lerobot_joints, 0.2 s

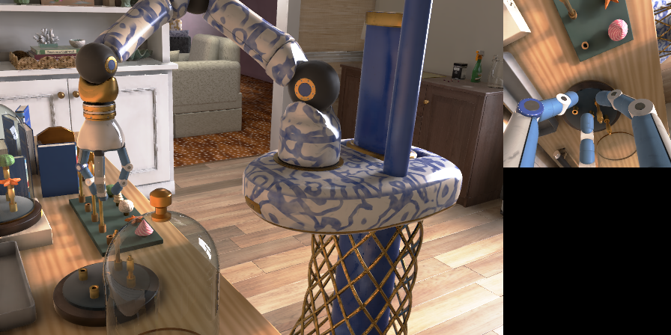R joints -122 -54 -112 107 -58 62 -95, 502 -84 168, 0 0 -100, -61 79 0, 27, tips 0 -22 147, 19 11 147, -18 10 146. Torso joints 586. Base. Camera 731 856 547, -49 -81 -33, -86 51 4
{"j1.pos": -121.8, "j2.pos": -54.2, "j3.pos": -112.2, "j4.pos": 106.7, "j5.pos": -57.7, "j6.pos": 62.2, "j7.pos": -94.7, "grip.pos": 19, "thumb_x.pos": 0.0, "thumb_y.pos": -21.7, "thumb_z.pos": 146.6, "index_x.pos": 19.0, "index_y.pos": 10.7, "index_z.pos": 146.7, "middle_x.pos": -18.3, "middle_y.pos": 10.4, "middle_z.pos": 146.4, "t1.pos": 586.1, "forward.pos": 0.0, "left.pos": 0.0, "turn_left.pos": 0.0}

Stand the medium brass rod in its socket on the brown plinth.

{"j1.pos": -116.5, "j2.pos": -53.7, "j3.pos": -112.5, "j4.pos": 103.8, "j5.pos": -56.1, "j6.pos": 64.1, "j7.pos": -99.5, "grip.pos": 19, "thumb_x.pos": 0.0, "thumb_y.pos": -21.8, "thumb_z.pos": 146.6, "index_x.pos": 19.3, "index_y.pos": 10.7, "index_z.pos": 146.7, "middle_x.pos": -18.5, "middle_y.pos": 10.4, "middle_z.pos": 146.3, "t1.pos": 587.3, "forward.pos": 0.0, "left.pos": -0.1, "turn_left.pos": 0.0}
